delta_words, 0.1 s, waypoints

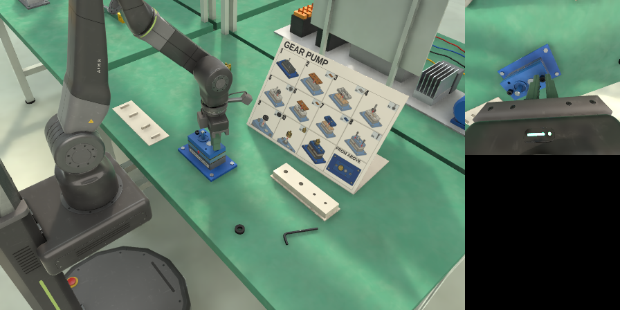R -41 785 853, 0 100 0, 30 0 -95, 12. Base. Camera 879, 1 70 72, 100 -1 0

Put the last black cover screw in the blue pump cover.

R down 3 tipaway 0 close 11 B500500500
